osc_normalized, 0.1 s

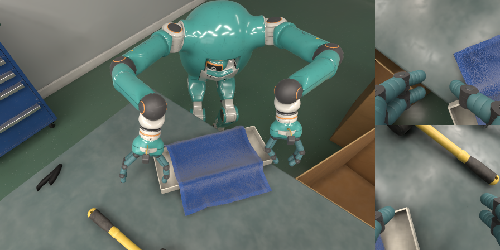R 736 -354 118, 45 -22 -86, -7 -97 21, 107, tips 0 -63 145, 12 61 147, -12 61 147. L 712 98 108, 46 9 -89, -23 -95 -21, 29, tips 0 24 145, 12 -22 146, -12 -22 146. Camera 1039 -243 773, -60 5 -80, 9 100 -1

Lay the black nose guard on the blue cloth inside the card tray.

[-0.035, -0.139, -0.020, 0.001, -0.007, -0.050, -0.45, 0.000, 0.011, -0.001, 0.000, -0.011, 0.005, 0.000, -0.019, 0.005, 0.000, 0.000, 0.000, 0.000, 0.000, 0.000, 0.54, 0.000, 0.000, 0.000, 0.000, 0.000, 0.000, 0.000, 0.000, 0.000]
